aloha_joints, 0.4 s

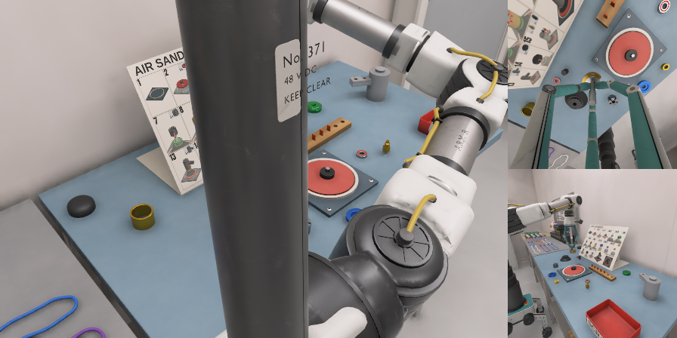R joints 110 79 -89 95 -86 105 10, 473 -443 139, 0 1 -100, -99 -13 0, 7, tips 0 -10 199, 9 5 199, -8 5 199. Torso joints 281. Base. Camera -113 110 705, 60 -51 -62, -65 -76 -1
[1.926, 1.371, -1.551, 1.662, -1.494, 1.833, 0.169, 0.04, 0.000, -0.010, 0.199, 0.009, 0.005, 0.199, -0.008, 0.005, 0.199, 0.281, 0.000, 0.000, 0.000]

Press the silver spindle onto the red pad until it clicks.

[1.908, 1.533, -1.519, 1.591, -1.562, 1.867, 0.637, 0.00, 0.000, -0.001, 0.196, -0.003, -0.002, 0.193, 0.005, -0.003, 0.194, 0.281, 0.000, 0.000, 0.000]
